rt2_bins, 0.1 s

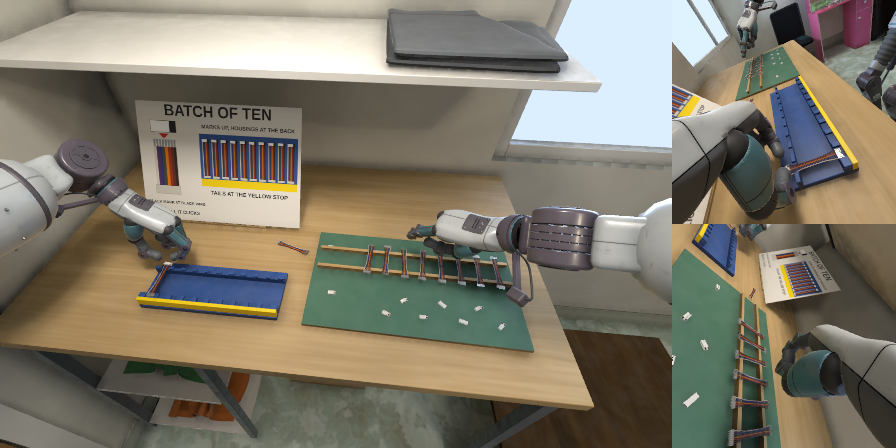R 657 -242 92, 41 -10 -90, 57 80 17, 0, tips 44 96 117, 40 136 150, 7 50 80. L 666 385 41, -18 -1 -98, 0 100 -1, 7, tips 24 -39 133, 26 -78 135, 9 -55 92. Base. Head 0 46. Camera 203 0 629, 70 0 -72, 0 -100 0

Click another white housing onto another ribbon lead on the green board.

0 128 128 128 128 128 128 255 128 128 128 128 128 128 128 128 128 128 128 130 128 128 128 241 128 128 128 128 128 128 128 128 128 128 128 128 128 128
